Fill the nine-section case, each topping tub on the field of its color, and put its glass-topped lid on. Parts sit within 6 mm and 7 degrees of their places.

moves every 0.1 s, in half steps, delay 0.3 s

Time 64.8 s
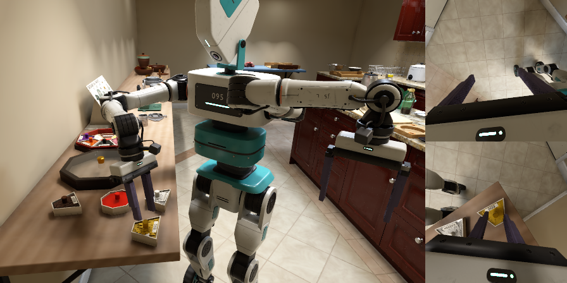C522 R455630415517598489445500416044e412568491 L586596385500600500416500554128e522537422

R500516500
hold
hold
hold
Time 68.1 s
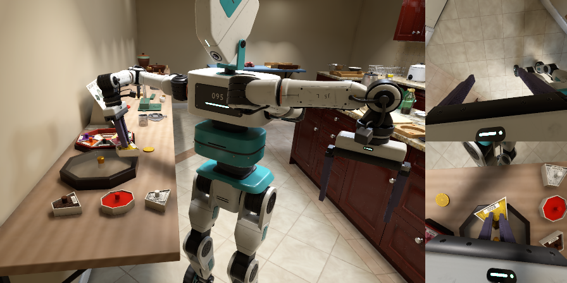C522 R411617519521598498496499400018e407557592 L586596385500600500416499554128e522537422

R441500633502480501500e566492544
R443500633502480501500e557494533
R443500633502480501500e544480521
R442500635502480501500e535472514
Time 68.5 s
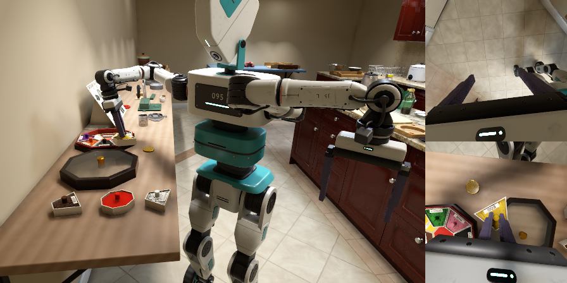C522 R399617549521598501510499401018e425553608 L586596385500600500416500554128e522537422

R440500635501480502500
R442500635501480502500
R443502633502482501500
R448510622504484501500e485502494
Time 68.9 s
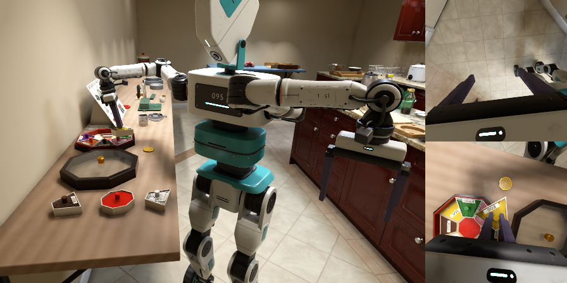C522 R386617578521598504525499403018e436550614 L586596385500600500416500554128e522537422

R452518607504484501500e479512492
R465522579502488501500
R477524550502492501500
R488518526
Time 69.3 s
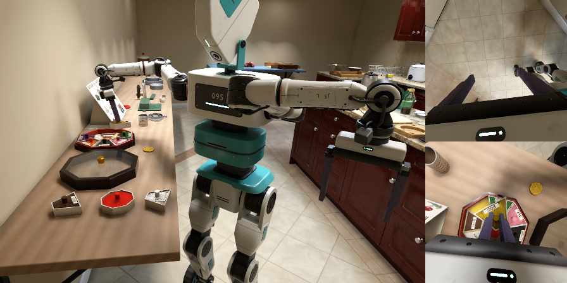C522 R375619605520598507537499407018e436548614 L586596385500600500416500554128e522537422

R495508509
hold
hold
hold
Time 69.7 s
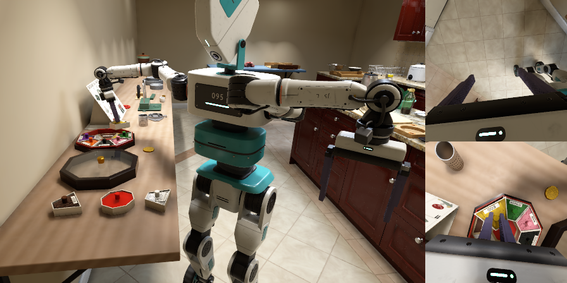C522 R371623614519598508542499409018e433550612 L586596385500600500416500554128e522537422

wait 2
R499514502499500502500
R499526502
R500530500
R500530500
R504532501
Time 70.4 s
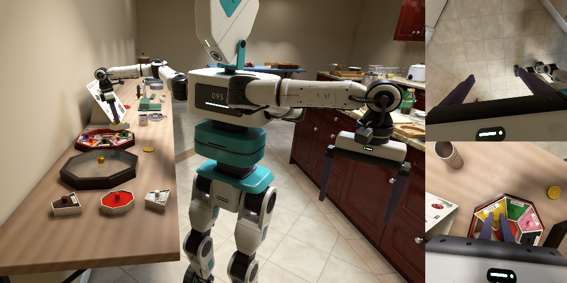C522 R371625615518598508542500409018e433551612 L586596385500600500416500554128e522537422

R508532502
R506528502
R504524501500502500526
R502516501e502508501
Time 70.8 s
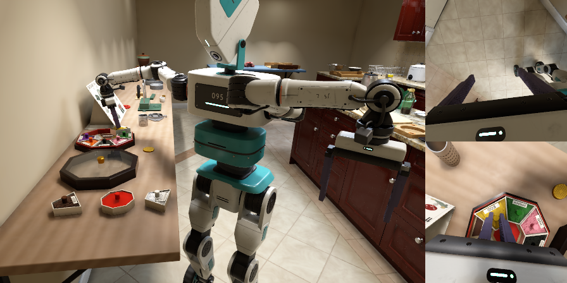C522 R371633615518598508542500409018e432552612 L586596385500600500416500554128e522537422

R500508500e502508501
hold
R500502500
hold
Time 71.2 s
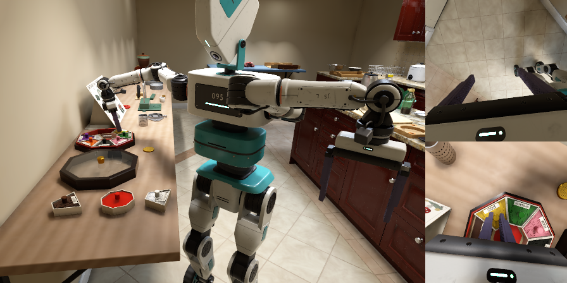C522 R372637615519598508541500409018e432554612 L586596385500600500416500554128e522537422

hold
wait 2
R500478500
R501456498
R505444489
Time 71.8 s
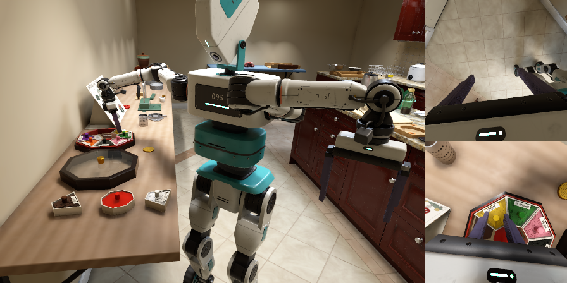C522 R372638615519598508541500409044e432554612 L586596385500600500416500554128e522538422

R510444472500502500500
R521466442500506500500e515490506
R532488411500510500500e512502508
R537498392501512498500e507504504
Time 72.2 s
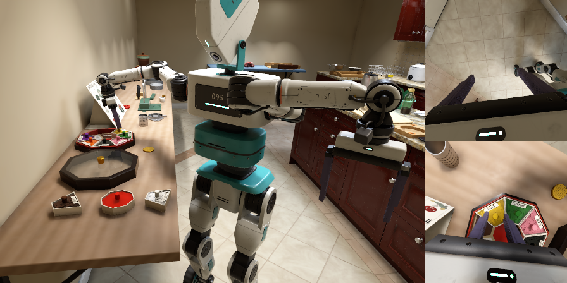C522 R372630614518598508541500409044e434551613 L586596385500600500416500554128e522538422

R542500383501514498500
R548502378498514499500
R550500377498514499500
R552500378498514499500e476508489
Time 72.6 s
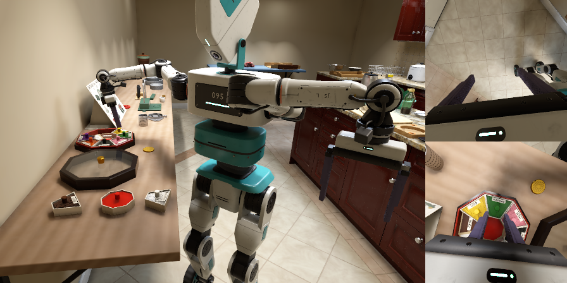C522 R378625596519598508535501406044e437550614 L586596385500600500416500554128e522537422

R554502378499514498500e468514487
R553500380499516498500e460508480
R555500381498516499500e453510474
R557502381498514499500
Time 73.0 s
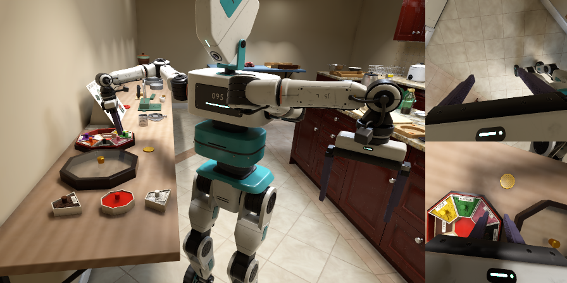C522 R390625569519598506525501403044e434550613 L586596385500600500416500554128e522537422

R557500381496514499500
R561500382499514498500
R561500382499514498500
R563500383498514499500
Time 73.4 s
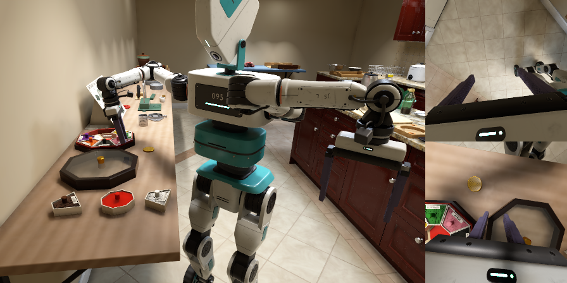C522 R402625543519598504514501401044e424552607 L586596385500600500416500554128e522537422

R564500385498514499500
R566500388498514499500
R568500388498514499500
R570500389498514499500e451524375
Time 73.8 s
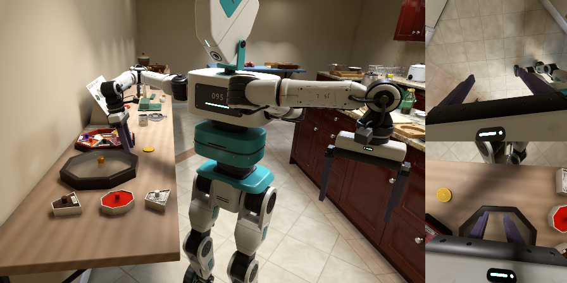C522 R416625518520598502504501400044e407556591 L586596385500600500416500554128e522537422

R572500390499514498500e464514367
R571500391498514499500e479518363
R572500394498514499500e493518365
R573506398498514499500
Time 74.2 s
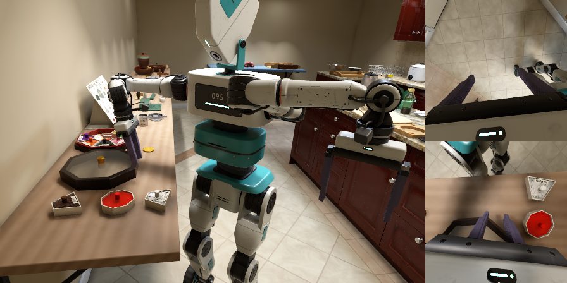C522 R431625493520598499494501400044e394563564 L586596385500600500416500554128e522537422

R567512407498514499500
R552516428498510499500
R535518452498506499500
R518512474498504499500
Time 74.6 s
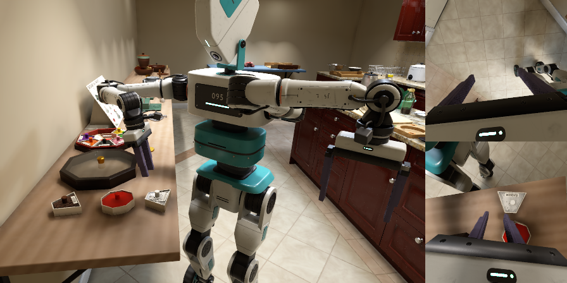C522 R447625469520598497484501401044e392567533 L586596385500600500416500554128e522537422

R507506490
hold
hold
hold
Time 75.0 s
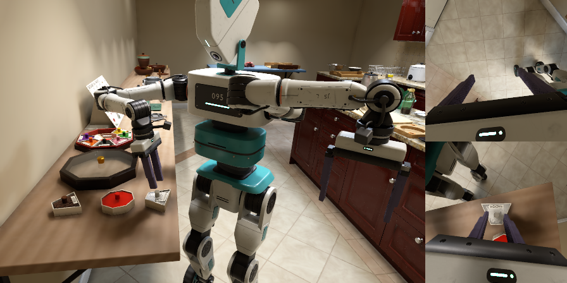C522 R456628458520598496478500402044e396569519 L586596385500600500416500554128e522537422

R500514500
R500530500
R498540499
R498542499500500500469
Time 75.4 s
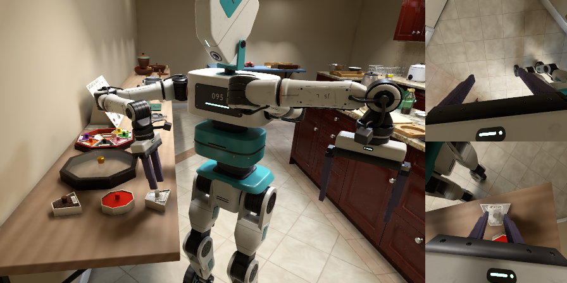C522 R456629457520598495478500402044e396569519 L586596385500600500416500554128e522537422

R500530500
R500514500
R500506500
hold
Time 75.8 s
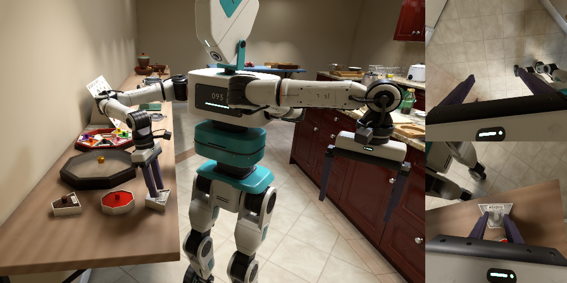C522 R456638457520598496478500402044e396573520 L586596385500600500416500554128e522537422

hold
hold
R500502500500500500493
R500502500500500500504
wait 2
R500478500
R500452500
R499424502
R495408509500496500500
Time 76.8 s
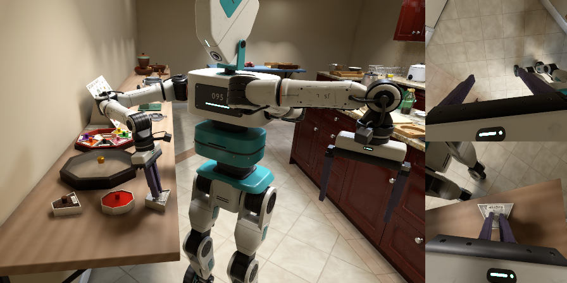C522 R456639457520598495478500402018e396574520 L586596385500600500416500554128e522537422

R480424527500486500500
R460454551501474498500
R442480577501462498500e479486586
R427496595500452500500e485488604
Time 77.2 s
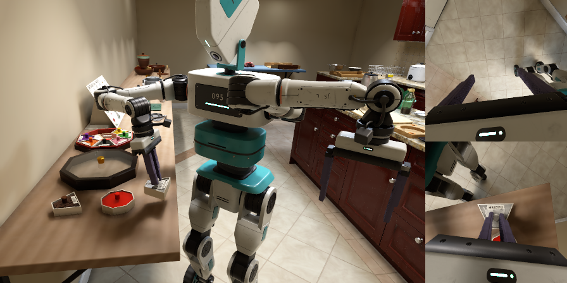C522 R455624458520598495479500402018e395568519 L586596385500600500416500554128e522537422

R420500604502446501500
R419500606502444501500
R419502608502444501500
R419500608501444502500
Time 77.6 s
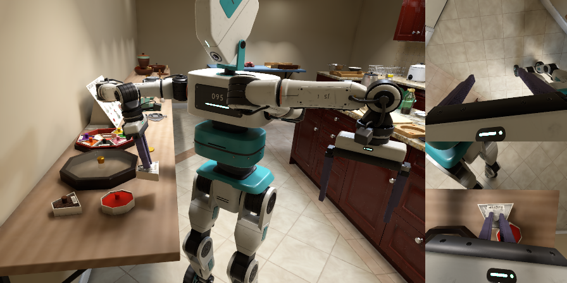C522 R443617474521598501507499400018e391564537 L586596385500600500416500554128e522537422

R419500608501444502500
R417500607502444501500
R417500607502446501500
R415500607500446500500
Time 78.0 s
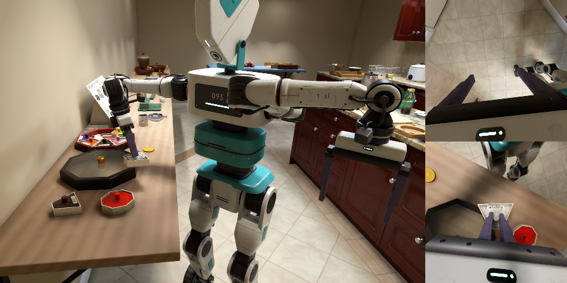C522 R425617497518598509547499412018e393562563 L586596385500600500416499554128e522537422

R415500607500444500500
R417500607501444502500e552488571
R417500607501444502500e556488564
R415500607502444501500e553488555
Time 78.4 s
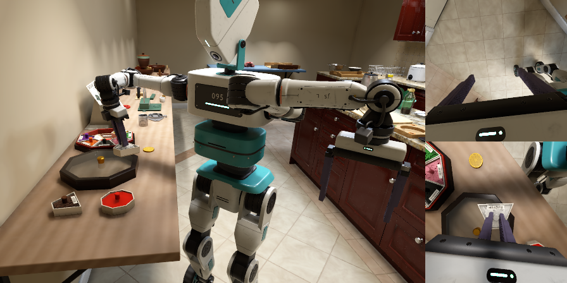C522 R407617521513598516579499439018e403558585 L586596385500600500416499554128e522537422

R415500607502444501500
R416500605499444502500
R415500607499444502500
R415500607501444502500e540496528
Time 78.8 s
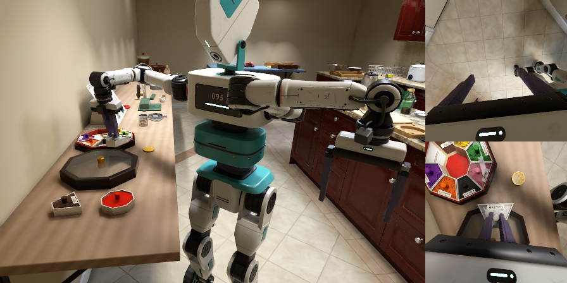C522 R389617545506598520597499477018e415555600 L586596385500600500416500554128e522537422

R414500604501444502500e528502519
R414500604501444502500e519498512
R413500606501444502500e514498508
R416502605501444502500e505504504
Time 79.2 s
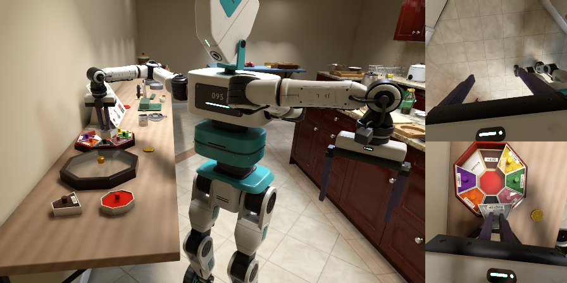C522 R370617568497598519598499519018e426552608 L586596385500600500416500554128e522537422

R422508596501448502500
R430516582501456502500
R449522560503468503500
R467524536503480503500
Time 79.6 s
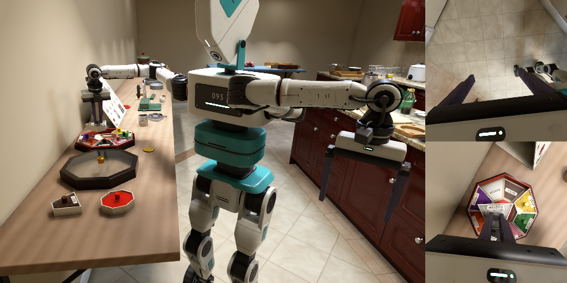C522 R352618592489598516581500558018e429553610 L586596385500600500416500554128e522537422

R481516515502488501500
R493508504
R498502499
hold
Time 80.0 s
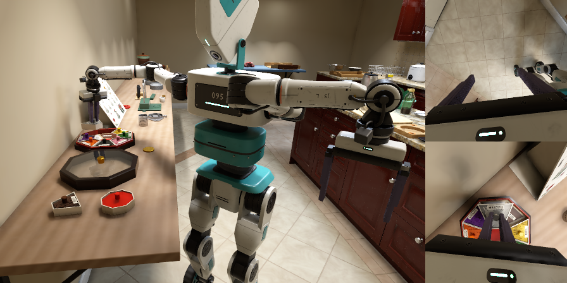C522 R341622606484598513564500576018e426554609 L586596385500600500416500554128e522537422

hold
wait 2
R498512499499500502500
R498526499
R500530500e500510500
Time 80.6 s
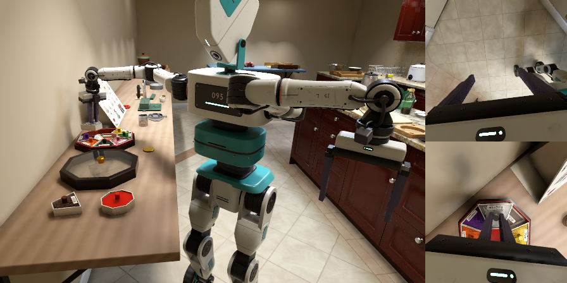C522 R340623606484598513563500578018e425554608 L586596385500600500416500554128e522537422

R499528498e498514499
R496530499
R494532498
R496532499
